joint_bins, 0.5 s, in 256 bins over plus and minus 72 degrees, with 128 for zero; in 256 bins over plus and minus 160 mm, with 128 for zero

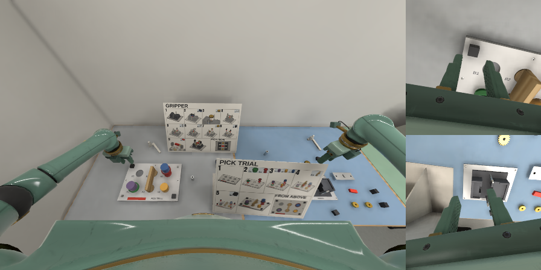R joints 14 61 -15 82 97 -108 18, 367 -537 201, -5 0 -100, 29 -96 -1, 42. L joints 28 47 -45 77 79 -86 43, 412 397 86, 0 1 -100, -1 -100 -1, 35. Torso joints 510. Base. Head 0 53. Camera 97 0 738, 60 0 -80, 0 -100 0

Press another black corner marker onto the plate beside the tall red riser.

101 132 139 114 121 151 100 98 128 128 128 128 128 128 128 80 128 128 128 128 128 128
